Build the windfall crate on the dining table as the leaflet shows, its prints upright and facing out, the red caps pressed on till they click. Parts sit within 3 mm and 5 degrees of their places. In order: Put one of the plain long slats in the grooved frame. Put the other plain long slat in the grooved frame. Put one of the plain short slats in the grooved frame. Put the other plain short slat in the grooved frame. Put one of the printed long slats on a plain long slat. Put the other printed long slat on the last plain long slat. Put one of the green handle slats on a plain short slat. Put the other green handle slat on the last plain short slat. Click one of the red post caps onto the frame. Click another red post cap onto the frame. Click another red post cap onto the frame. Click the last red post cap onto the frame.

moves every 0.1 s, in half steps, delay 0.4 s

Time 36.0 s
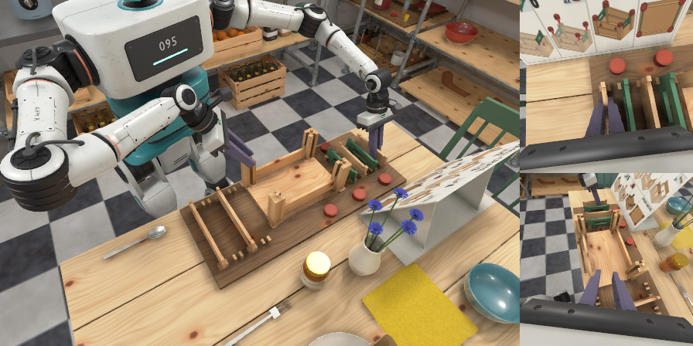C550 R497656391557581508513500401027e420590324 L606692430518594471415500447008e546609504

R471522423499524503500 L498432501
R469524420500524500500 L500420500
R462524416500526500500e421506498 L500412500
R455524414500526500500e417502504 L499410498
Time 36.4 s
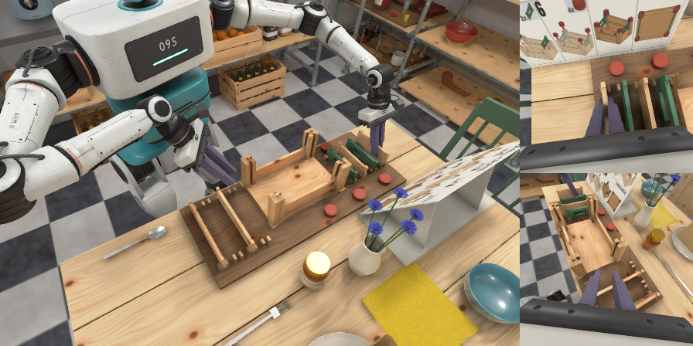C550 R485659377558582497494500400027e405592319 L606687430518594471415501447008e546608505

R450522414498524501500e410504509 L500414500
R441524417498524501500e405502514 L500430500
R435522417500524500500 L500450500
R429518419500524500500 L499474498
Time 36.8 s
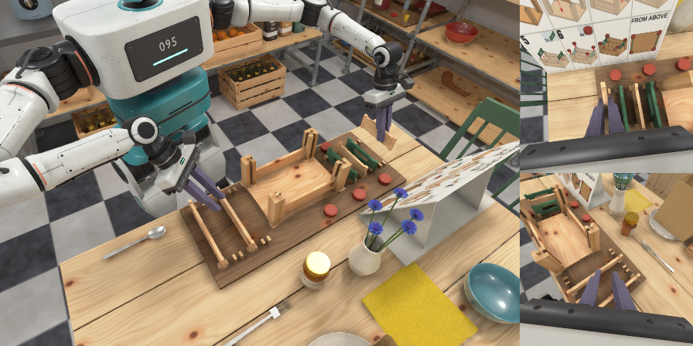C550 R478664359556582486476500403027e388595318 L606669430518594471415500447008e546602508

R421518422500526500500
R417514427498526501500
R413512433498524501500
R411508440500524500500
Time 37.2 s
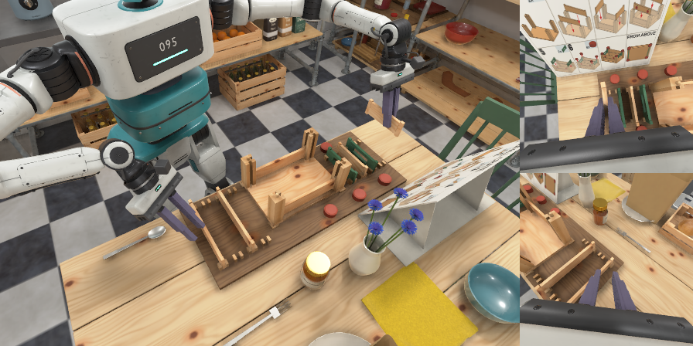C550 R464669340553582476459500409027e367595322 L606655430518594471415500447008e547598508

R411504447500524500500
R413500452500526500500
R415500458501526502500
R419498463501524502500e451492560
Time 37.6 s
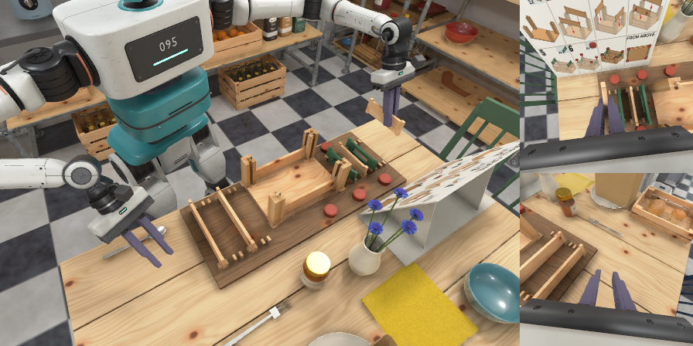C550 R446672325547582467442500418027e346595333 L606655430518594471415500448008e547598508

R421498468498524501500e456498560
R429496472498524501500
R437494478500522500500
R447496483500518500500
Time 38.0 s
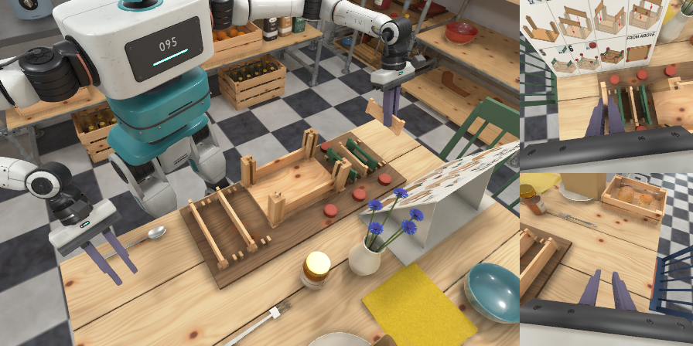C550 R427672315540582459428500431027e331591347 L606655430518594471415500448008e547598508

R460496489500514500500
R478498493
hold
L500500500
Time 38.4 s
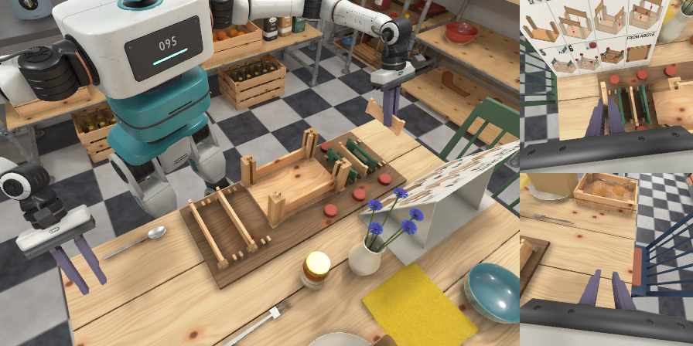C550 R412671310533582452417500444027e322590359 L606655430518594471415500447008e547597508

hold
L496500499
L474498486
L448498472
L425498461
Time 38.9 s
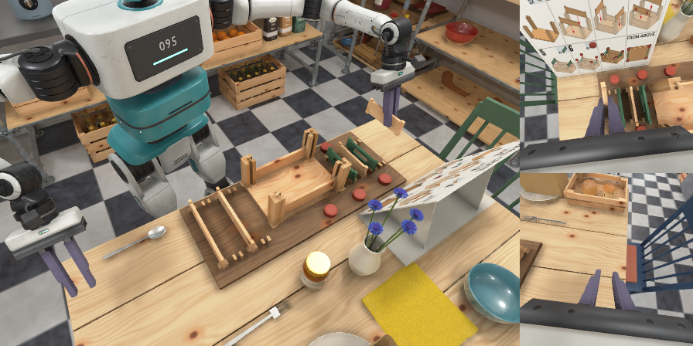C550 R408671308531582451415500448027e320589364 L606655430518594471415500447008e547597508

L411498453
L408496450
L408496450
L408496450
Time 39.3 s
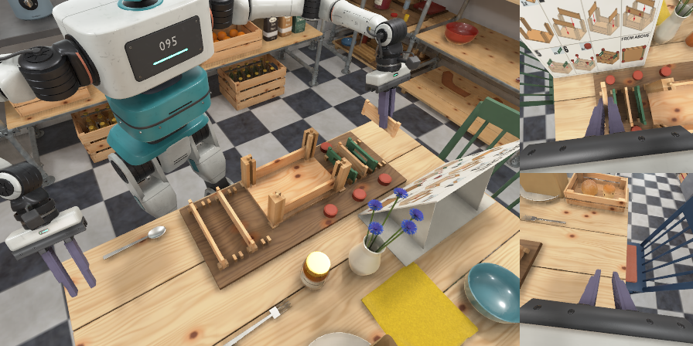C550 R408671308530582451415500448027e320589363 L600654427518594471415501447008e547597509

L408498450
L408498450e511496464
L408496450
L405494449
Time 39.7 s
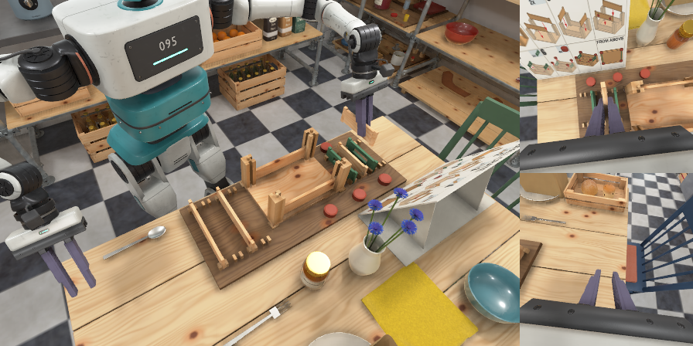C550 R408671308530582451415500448027e320589363 L580654417519594471415501447008e547598508

L406496450
L408498450
L410496449
L408496450
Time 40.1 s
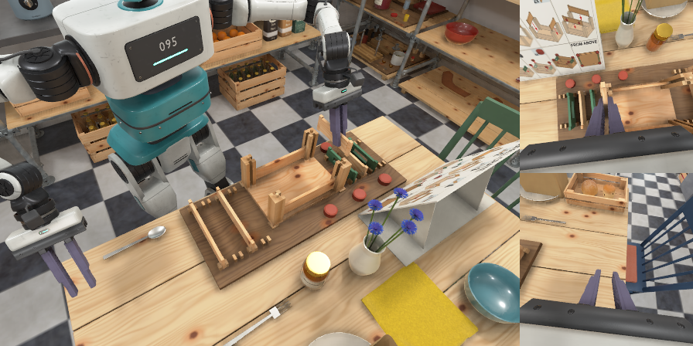C550 R408671308530582451415500448027e320589364 L560653406518594471415501447008e549598500

L408496450
L406498450
L409500452
L421510458
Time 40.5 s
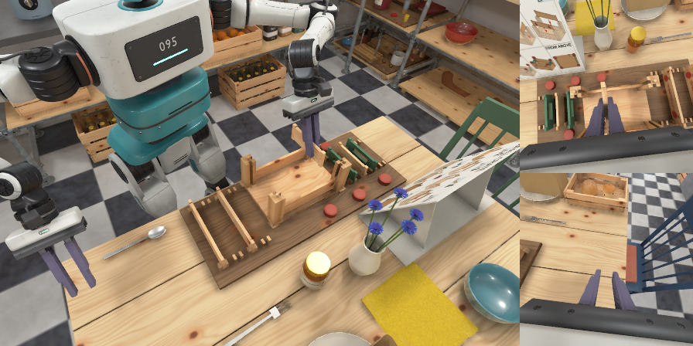C550 R408671308530582451415500448027e320589364 L539652395518594471415500447008e551599484

L439522466498502501500
L465536480e488514472
L487540494
L497526499
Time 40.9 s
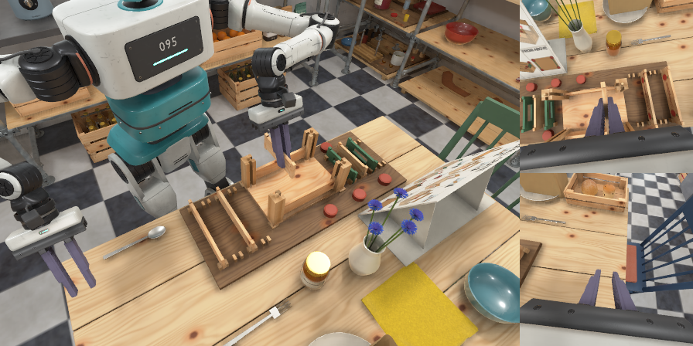C550 R408671308530582451415500448027e320589364 L519652384518594472415501447008e548600464

hold
hold
hold
hold
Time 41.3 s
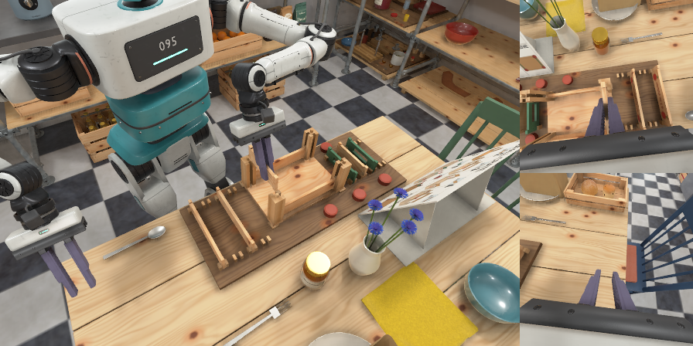C550 R408671308530582451415500448027e320589363 L510658379518594471415500448008e545603457

L501504502
L501508504
L499510504
L501506502
L499504498
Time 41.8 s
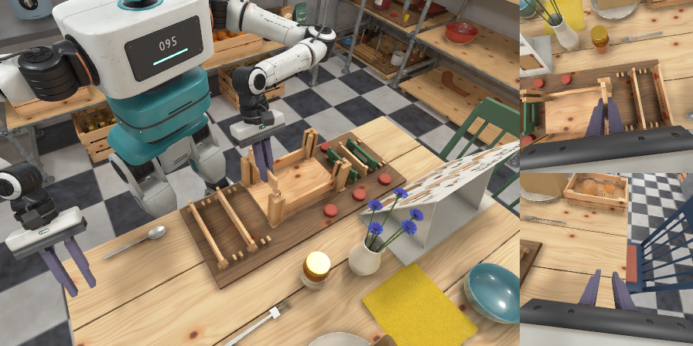C550 R408671308531582451415500448027e320589363 L510660379518594471415500448008e545604457

hold
L497502499
L497502499
hold
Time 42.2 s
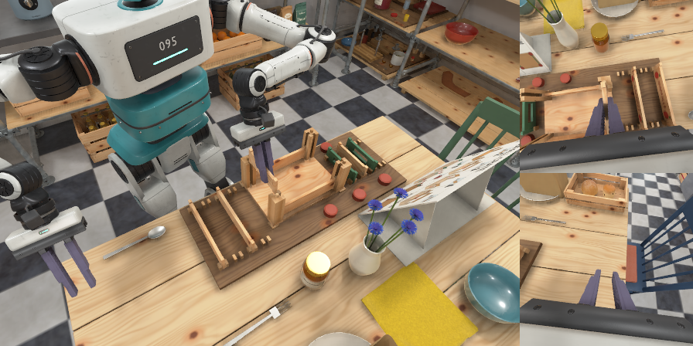C550 R408671308531582451415500448027e320589363 L510661380518594471415500448008e545605458

L497502499
L500502500
L501504502
L503504501
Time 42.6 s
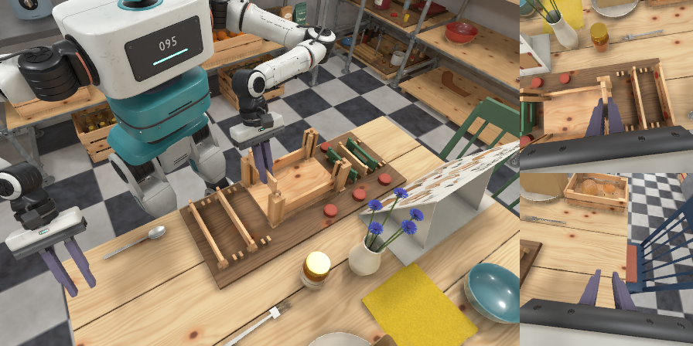C550 R408671308531582451415500448027e320589363 L510662379518594471414500448008e545605457

L502504499
L500502500
hold
hold
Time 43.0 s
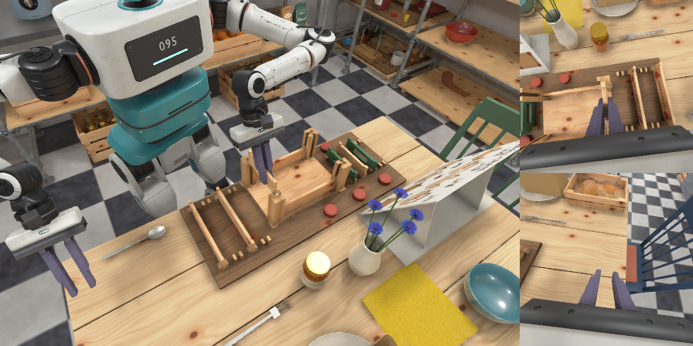C550 R408671308531582451415500448027e320589363 L510662379518594471415500448008e545605457

hold
L500528500
L500556500
L500572500
L500574500
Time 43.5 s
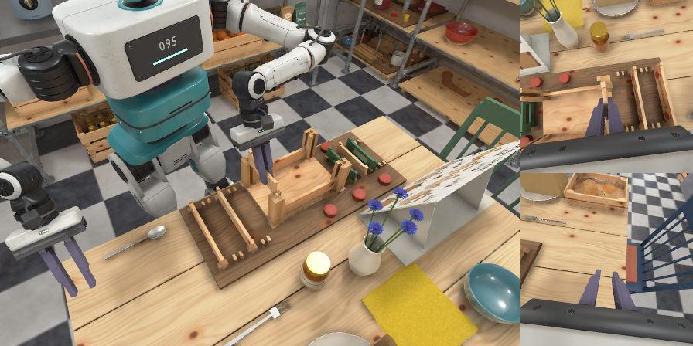C550 R408671308531582451415500448027e320589363 L510663379518594471415500448008e545606457

L500574500500500500500
L500570500
L500552500
L500532500500500500519
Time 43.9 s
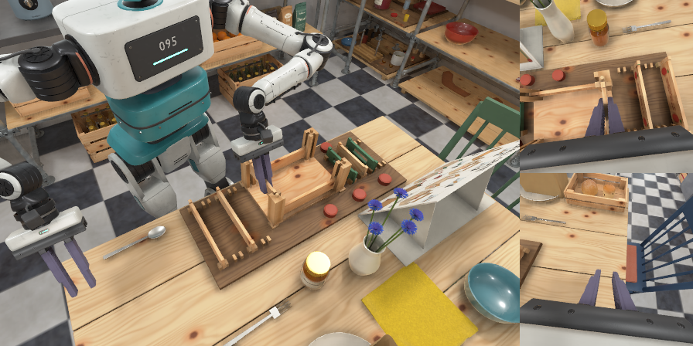C550 R408671308531582451415500448027e320589363 L510675379518594471415500448008e544611458

L501516502
hold
hold
hold
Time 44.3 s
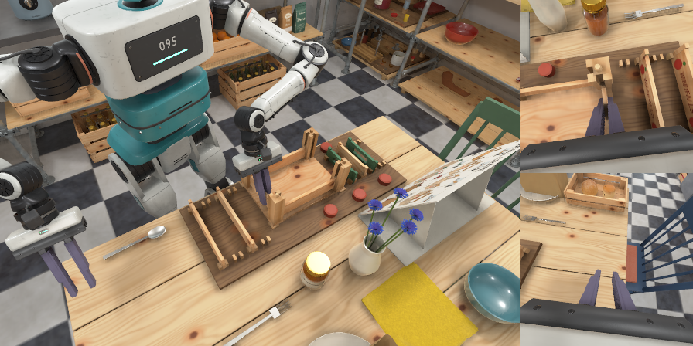C550 R408671308531582451415500448027e320589363 L510688379518594471415500448008e542618460

hold
hold
hold
L500468500e507480495
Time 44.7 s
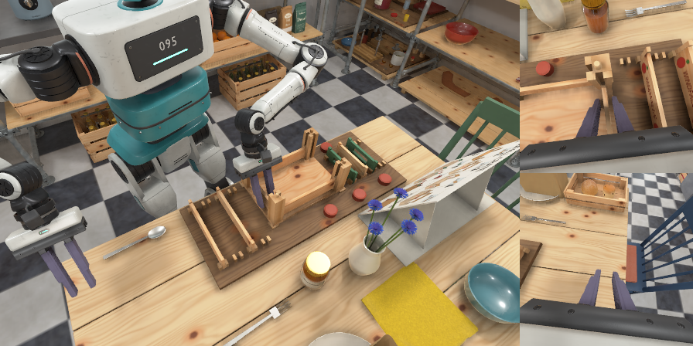C550 R408671308531582451415500448027e320589363 L510690380518594471415500448027e542619460

L500436500e511466494
L503414501e513456495
L510404505e515450501
L533412516
L557430529
L575458539
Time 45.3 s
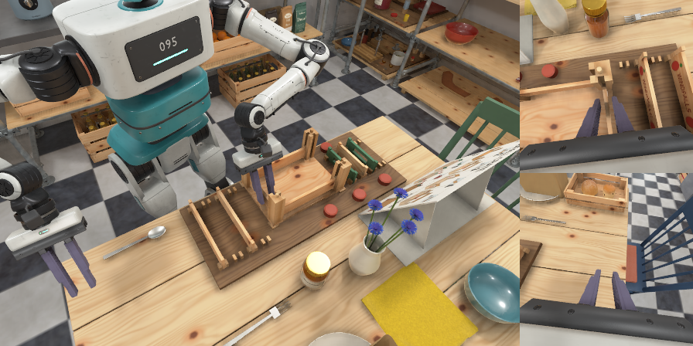C550 R408671308531582451415500448027e320589364 L510683380518594471415500448027e543615459

L586480546
L593494548
L595498547
L593498548
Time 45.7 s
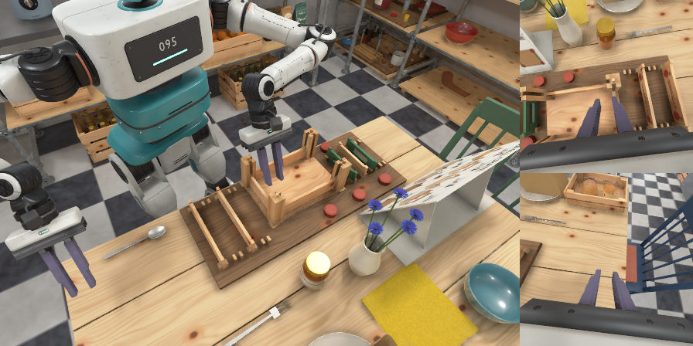C550 R408671308531582451415500447027e320589364 L519663384518594471415500448027e549604469

L591498548
L594498550
L594498550e492484562
L593498548
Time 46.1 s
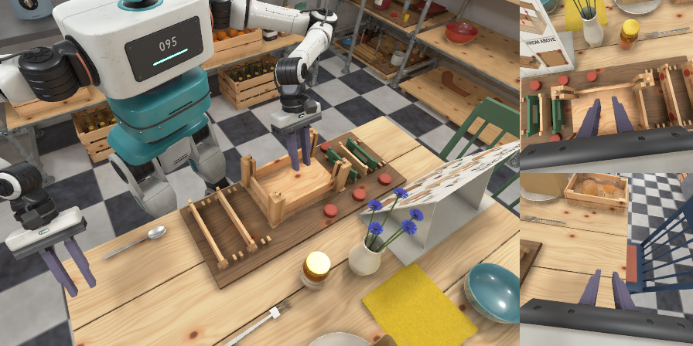C550 R408671308531582451415500447027e320589364 L537661393518594471415500448027e550603483

L593498548
L593502548
L591508546
L578534540
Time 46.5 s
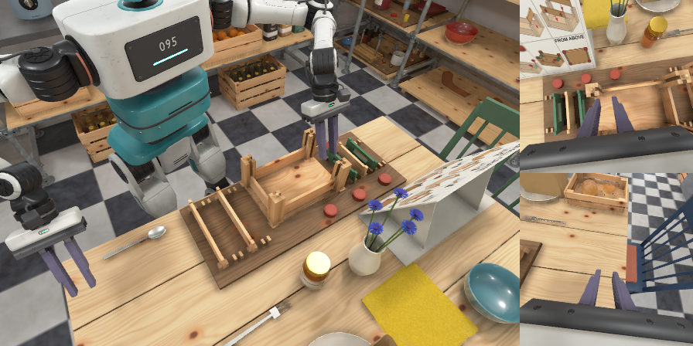C550 R408671308531582451415500447027e320589364 L558661404517594471415500448027e549600498

L560558532
L534566518
L513554506
L502530499
